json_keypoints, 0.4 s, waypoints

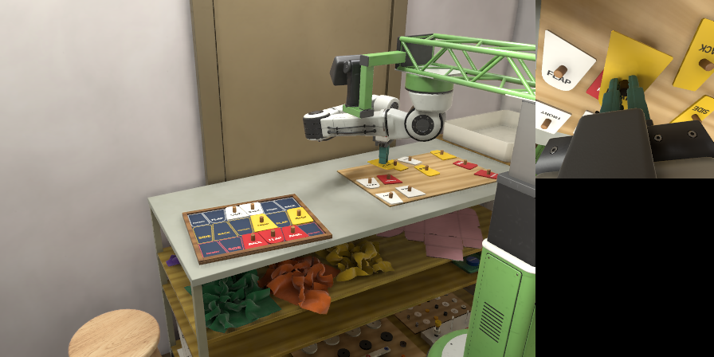R 663 -122 78, 0 -1 -100, 56 -83 0, 12. Base. Camera -736 1030 762, 84 -38 -39, -42 -91 -3
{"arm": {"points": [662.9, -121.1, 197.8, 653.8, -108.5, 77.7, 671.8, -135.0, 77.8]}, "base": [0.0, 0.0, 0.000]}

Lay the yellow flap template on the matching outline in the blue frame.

{"arm": {"points": [625.0, 24.8, 197.3, 619.6, 33.4, 77.3, 630.4, 16.3, 77.3]}, "base": [0.3, -0.1, 0.000]}
